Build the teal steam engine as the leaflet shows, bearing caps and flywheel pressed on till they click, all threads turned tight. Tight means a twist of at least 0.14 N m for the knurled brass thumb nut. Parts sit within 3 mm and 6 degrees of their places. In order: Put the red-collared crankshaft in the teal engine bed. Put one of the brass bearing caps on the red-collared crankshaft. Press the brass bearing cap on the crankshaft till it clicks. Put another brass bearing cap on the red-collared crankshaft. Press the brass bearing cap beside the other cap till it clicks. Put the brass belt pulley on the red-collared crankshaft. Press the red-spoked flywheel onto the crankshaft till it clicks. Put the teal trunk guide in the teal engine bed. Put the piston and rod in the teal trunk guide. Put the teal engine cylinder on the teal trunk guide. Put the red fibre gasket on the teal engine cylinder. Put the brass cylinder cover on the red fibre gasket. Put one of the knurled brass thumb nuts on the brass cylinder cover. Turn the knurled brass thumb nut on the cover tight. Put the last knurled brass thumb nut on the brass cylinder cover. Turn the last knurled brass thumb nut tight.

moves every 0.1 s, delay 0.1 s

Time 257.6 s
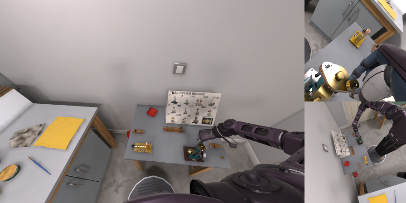C548 R575659307500600500401500512000t503530603i516546604m505537558r492534552l482533547e610569265

R500499502501561500500t514506499i498497499m500500497r500500498l500500498
R500499498500552500500t509503500i498496499r500500498l500500498
R499499495499531500500t508501500i500497499r500501499l500501499
Rt507499501i500497499m500500501l500501500
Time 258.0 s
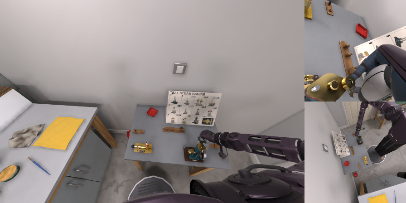C548 R576659307500600501437500577000t506531603i513550605m506537555r492534550l482533545e613561258

Rt507499501i501496499m500500502r500501501l500500501
Rt507500501m500500503r500500502l500500502
Rt507503500i501493498r500500501
R496499497t507503500m500500501
Rt507502500i501494498
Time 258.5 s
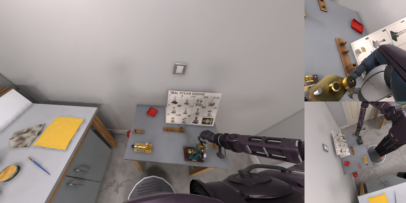C548 R576659308501600501439500580002t506530603i513552606m506537557r492534551l482534546e613561258

Rt504501500i500496499
Rt501500500i500499500
Rt500498500i500501500
Rt501496500i500503500
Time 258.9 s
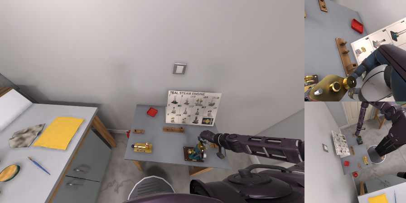C548 R576659307501600501439500580003t505530603i513553606m506537558r492534551l482534546e613561258

Rt502493500i500505499r500500501
Rt505493501i500504499m500500502r500500502l500500501
Rt505496501m500499503r500499502
Rt505498501i500501500r500499502l500500501
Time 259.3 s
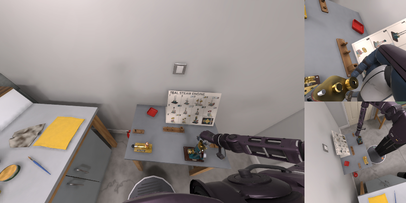C548 R576659307500600500439500579012t508522604i513558605m506537559r492534552l482534547e613561259

Ri500499500m500500502r500500502l500500501
Rm500500502r500500502l500500501
R498500501500493500500t501500500l500500501
R498500502500472500500l501499502
R499499502500453500500
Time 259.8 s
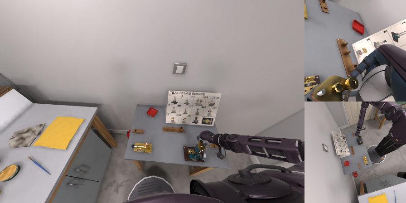C548 R576659307500600500437500577013t512521604i513558605m506536562r492534555l482534548e613561259

R500500501500443499500
R499500500500441499500
R499500500499440499500e488524522
R499499500499441499500
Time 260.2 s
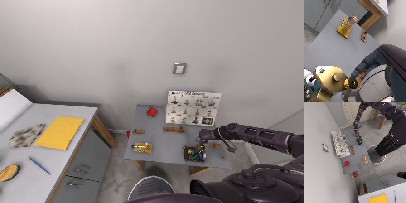C548 R575659307500600501401500516013t512521604i513557605m506536562r492533555l482533550e611567263

R499499500499440500500
R499499500499447500500
R499499500500468499500
R500500499500488499500
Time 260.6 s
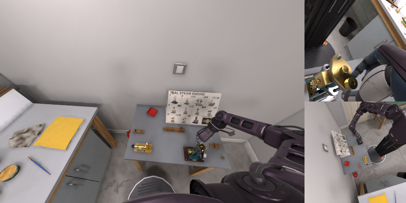C548 R576659307500600500420500440013t512521604i513557605m506536562r492533555l483533550e605576272

hold
hold
Rt500502500i500499500
Rt500505500i500496500
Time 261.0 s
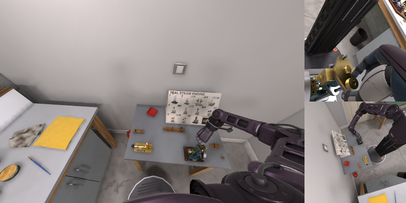C548 R576659307500600500427500432013t512521604i513557605m506536562r492533555l482533550e604577274

hold
Rt500504500i500496500
Rt500504500i500496500
Rt501509498i501492498
R499500499t502522491i503479491m500500498r500500498l500500498
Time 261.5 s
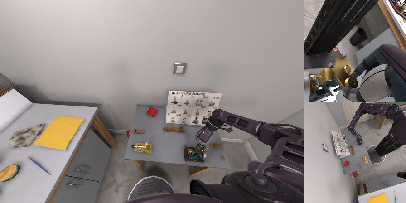C548 R576659307500600500427500432006t513526605i513553605m506536562r492533555l482533550e604577274

Rt504533483i506469483m500500497
Ri506470483r500500497
R499499499500516500500t504532483m500500497l501500498
R498499499500539500500t504531484i506471484m500500497r500500498
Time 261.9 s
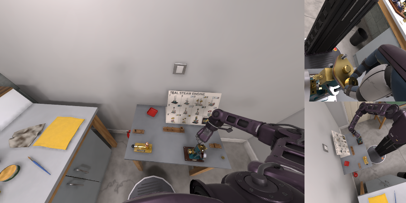C548 R576659307500600500426500433001t513529604i514550605m506536559r492533553l482533548e604577274

R498499499501555500500t504529485i505474486r500500498l501500498
R498499499501558501500t506525488i503477489m500500497r500500498l500500498
R498499501501559501500t510521491i502482492r500500498l500500498
R498499502500560500500t515518494i501487495m500500497r500500498l500500498
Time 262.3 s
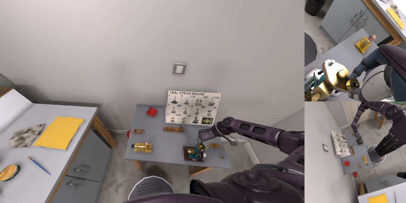C548 R575659307500600500400500500001t503529603i516548604m506536556r492533550l483533546e609570266

R498499502500560500500t517515496i497490496
R497499500501559500500t517513497m500501498r499501499l500501499
R499499504502543499500t510512497i498493497l500501499
R502499507501521499500t499506498r500501499
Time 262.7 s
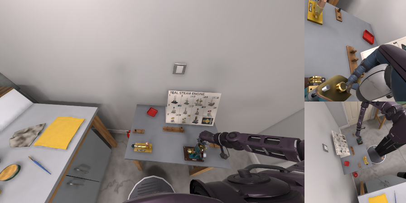C548 R575659307499600500432500573000t516538602i515543603m506537553r492534549l482533544e613562260

R503499507t496500500i500498499r500501499l500501499
Rt497501500
Ri499499500r500501499
Rt497501500
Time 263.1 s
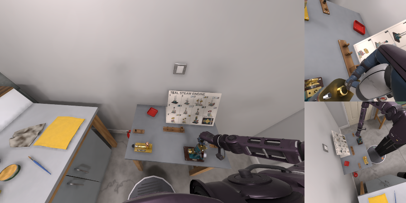C548 R575659306499600499440500580000t516538602i515543602m506537553r492535547l482535543e614561260

Rt497496501i499504501m500500502r500500501l500500501
Rt496488502i498511502m500499503r500499503l500499502
Rt496485503i498514503m499500506r500499507l500499505
Rt497487502i498511502m499500505r500499505
Rm499500505r500500505l501499504
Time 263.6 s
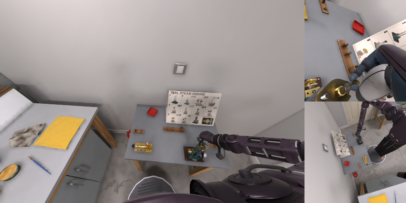C548 R575659307500600500440500580002t514529604i514552605m506537556r492534550l482534545e614561259

Rm500500504l501499503
hold
hold
R498499502
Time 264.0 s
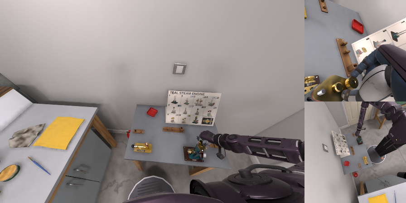C548 R576659307500600500439500580013t512522605i513558606m505537562r492534555l482533550e613561259

R499499502500493500500
R499500502500472500500
R498500501500452500500
R499500501500442499500
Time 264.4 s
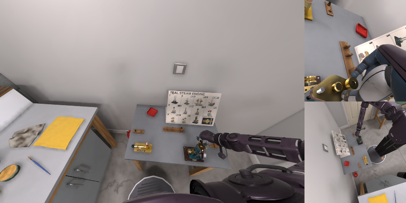C548 R576659307500600501428499569013t512521605i513558606m505537562r492534556l482533550e613561260

R500500501500441499500
R500500500500441499500
R499499500499440499500e485524525
R499499500499440499500
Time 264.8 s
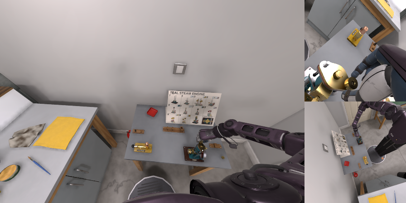C548 R576659307500600501400500495013t512521605i512557605m505537562r492534556l482533550e610570265

R499499500499447499500
R499500499499468499500
R500500499
hold
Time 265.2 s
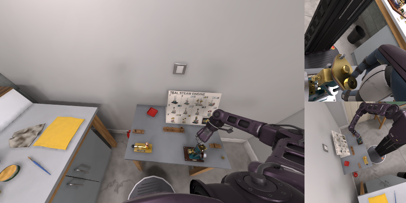C548 R576659307500600500426500433013t512521605i513557605m505537562r492534556l482533550e604577273

hold
Rt500504500i500497500
Rt500507500i500495500
Ri500494500
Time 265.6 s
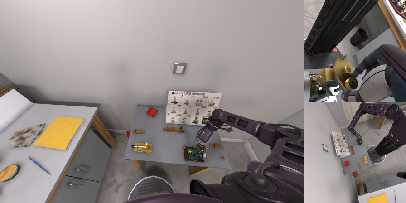C548 R576659307500600500427500432012t512522605i513557606m505537562r492534556l482533550e604577274

Rt500502499i500497499
Rt501514495i502486495m500500499r500500499l500500499
Rt503526489i505475489m500500497r500500497l500500498
Rt505534482i507468482
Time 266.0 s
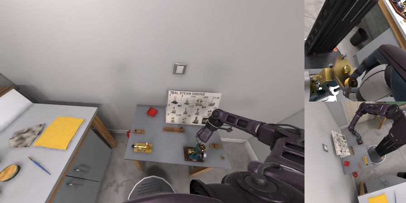C548 R576659307501600500427501432004t513527604i513552605m505537562r492534555l482533550e604577274

R499499499500516500500t504534482i507468481m500500497l501500498
R499499498501539500500t503532483i507470482m500500497r500500498l501501498
R499499498501554500500t503531484i506471484r500500498
R498499499501559501500t505529486i505474487m500500497r500500498l500500498
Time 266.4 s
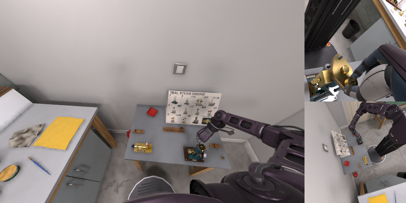C548 R576659307501600500413501451001t511529604i513549604m506537558r492534552l483533547e606575270

R497499501501560501500t510525489i504479490r499500498l500500498
R498499502501560501500t514519493i502485494m500500498r499500498
R499499503501557500500t518514496i501492497m500500498r500500498l500500498
R500499503500555500500t518510499i499496499m500500498r500501498
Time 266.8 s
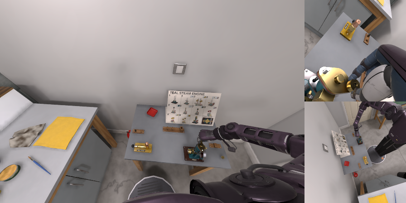C548 R575659307500600500405500531000t499530602i515546604m506537555r492534550l482533545e612566262

R500498503501544500500t514505500i498499499l500501499
R501499506501524499500t505506499i498500500
R502499507501508499500t499499501m500500501r500501501l500501501
Rt499501500i500498500m500500502
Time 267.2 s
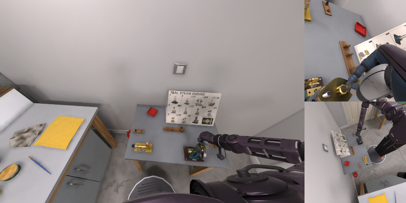C548 R575659306499600500438500579000t514535602i514546604m506537554r492535548l482534544e614561259

Rt499505498i501494498m500500501
Rt498504499i500496499r500500499l501500500
Rt498502499i500498499
R503501503t497500500i499500500m500499500r500500501l501500500
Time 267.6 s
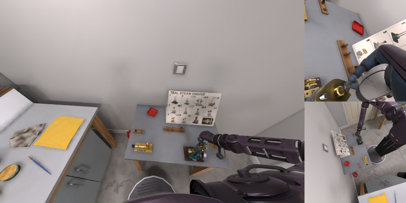C548 R575659307499600500440499580000t515533603i515546604m506538556r492535549l482534545e614561259

Ri499500500m500499501l500500501
Rt498496501i499503501m500499503r500499503l500499502
Rt498492501i499507501m499500505r499499504l500499504
Rt498490501i499509501m499500505r499499505l501499504
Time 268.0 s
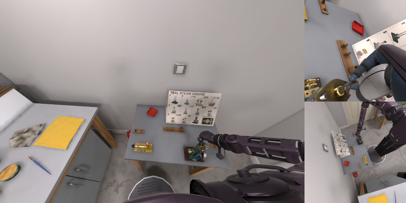C548 R575659307499600500440499580000t515532604i514548605m506537557r492535550l482534546e614561259

Rt498492500i499507500r500499504l501499503
hold
Rm500500501l500500501
hold
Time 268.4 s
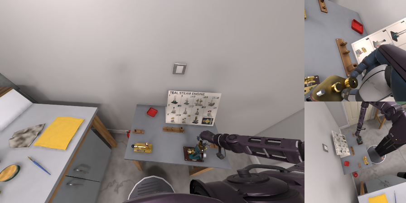C548 R576659307500600500440500580012t513522604i513557605m505537562r492533555l482533550e613561259

hold
hold
R499500502500496500500
R499499502500480500500
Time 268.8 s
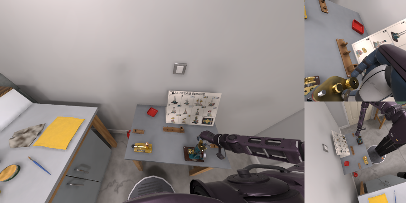C548 R576659307500600501439500579013t513522604i513557605m505537562r492533556l482533550e613561259

R499499502500465499500
R499500501500453499500
R499500501500446499500e493517516
R499500500499442500500
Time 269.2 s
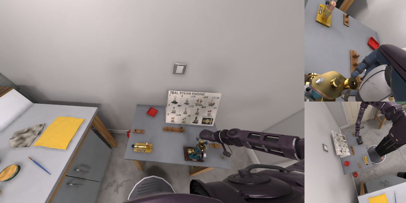C548 R576659308500600501412500548013t513522604i513558605m505537562r492533556l482533550e612564260

R498499501499441500500
R499500499499441499500
R499499500500440499500
R499499500500453499500
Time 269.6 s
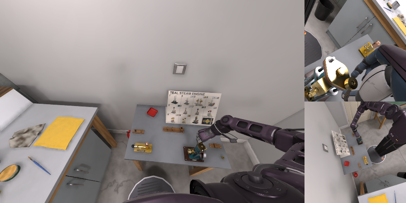C548 R576659307500600501405500468013t513522604i513558605m505537562r492533556l482533550e608572269

R499500499499475499500
R499500498
hold
hold
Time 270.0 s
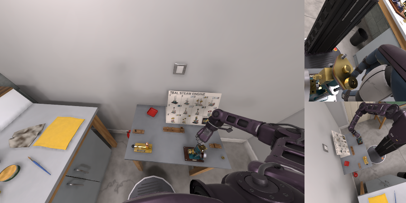C548 R576659307500600500427501432013t513522604i513558605m505537562r492533556l482533550e604577274

hold
Rt500505500i500495500
hold
Ri500495500
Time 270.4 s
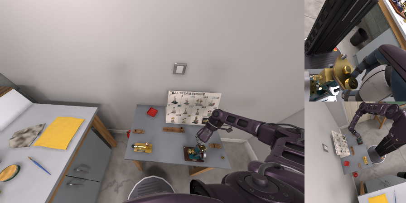C548 R576659307500600500427501432012t513522604i513557605m505537562r492533556l482533550e604577274

Rt500501500i500499500
Rt501514496i502486496m500500499r500501499l500500499
Rt503527489i505474488m500500497r500500497l501500498
Rt504534482i506467481
Ri507468481m500500497l501500498
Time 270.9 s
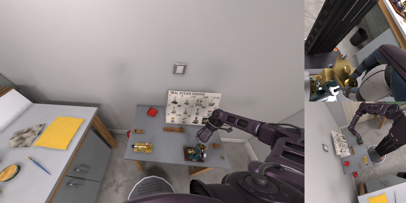C548 R576659307501600500427501432004t513527604i513552605m505537561r492534554l482533549e604577274

R499500499500512500500i507467481m500500497r500500498l500500498
R499500499500534500500t503530484i507470483r500500498l500500498
R499499499501552500500t502528486i505473485m500500497r500500498l500500498
R498499499501558501500t504526488i505476488r500500498l500500498
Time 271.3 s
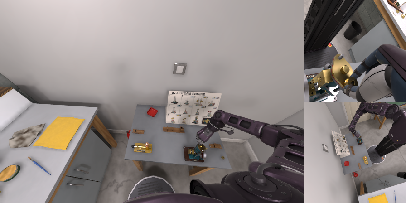C548 R576659307501600500415501448002t512528604i513549605m505537558r492533552l483533547e606575271

R498499500501560501500t507522491i503481491m500500498r500500498
R498499502501560501500t512518494i502485494m500500498r500500498l500501498
R498499503501559500500t516516496i500489496m500500498r500501498
R499499503500560500500t518513497i499492497m500500498
